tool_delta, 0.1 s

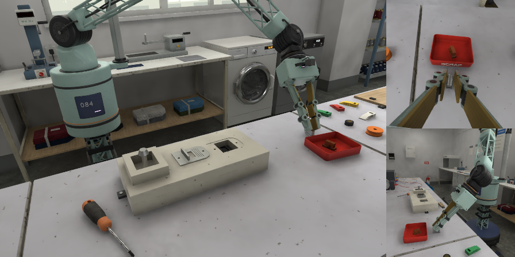R 397 418 826, 13 77 -63, -98 -1 -21, 18. Camera 461, -2 45 89, 100 5 0

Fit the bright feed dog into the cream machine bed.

R497500504500500500500
